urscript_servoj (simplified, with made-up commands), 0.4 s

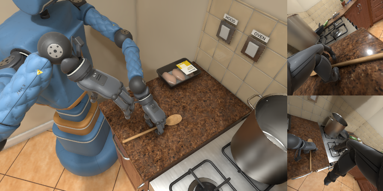R joints 113 67 -66 112 85 -99 44, 468 -340 311, 0 0 -100, 100 0 0, 96, tips 17 -13 122, 29 106 123, 6 107 125, -18 107 121. L joints 84 -17 -89 51 47 -52 51, 592 -223 7, 9 -11 -99, -86 49 -13, 13, tips 17 -26 108, 26 -66 109, 6 -44 75, -13 -40 67. Torso joints 345. Camera 641 -665 774, -14 62 -77, 97 23 0
right: servoj([1.9756, 1.1641, -1.1438, 1.9603, 1.4887, -1.7246, 0.7609])
right: rq_move(0)
right: set_thumb([0.017, -0.013, 0.122])
right: set_index([0.029, 0.106, 0.123])
right: set_middle([0.006, 0.107, 0.125])
right: set_ring([-0.018, 0.107, 0.121])
left: servoj([1.4588, -0.2936, -1.5497, 0.8857, 0.8211, -0.9005, 0.8878])
left: rq_move(221)
left: set_thumb([0.017, -0.026, 0.108])
left: set_index([0.026, -0.066, 0.109])
left: set_middle([0.006, -0.044, 0.075])
left: set_ring([-0.013, -0.040, 0.067])
set_torso([0.345])

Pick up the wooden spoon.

right: servoj([1.9746, 1.1640, -1.1443, 1.9585, 1.4881, -1.7235, 0.7593])
left: servoj([1.4396, -0.3025, -1.5556, 0.8616, 0.8103, -0.8816, 0.8835])
left: rq_move(220)
left: set_index([0.026, -0.067, 0.109])
left: set_middle([0.006, -0.044, 0.074])
